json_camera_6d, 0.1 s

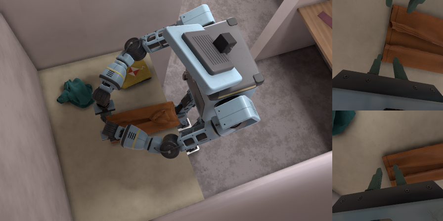R -343 30 1676, -6 49 87, 95 -24 20, 32. L -303 143 1642, -14 23 96, 95 -25 20, 32. Base. Camera 1670, 11 -36 -93
{"right": {"position": [-0.343, 0.030, 1.676], "rotation": [-0.312, -0.834, 0.455, 0.948, -0.244, 0.203], "gripper": 0.032}, "left": {"position": [-0.303, 0.143, 1.642], "rotation": [-0.289, -0.939, 0.185, 0.948, -0.253, 0.195], "gripper": 0.032}, "base": [0.000, 0.000, 0.000]}

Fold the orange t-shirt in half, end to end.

{"right": {"position": [-0.339, 0.030, 1.674], "rotation": [-0.313, -0.835, 0.454, 0.948, -0.242, 0.208], "gripper": 0.032}, "left": {"position": [-0.299, 0.142, 1.641], "rotation": [-0.288, -0.940, 0.183, 0.947, -0.251, 0.201], "gripper": 0.032}, "base": [-0.003, 0.000, 0.003]}
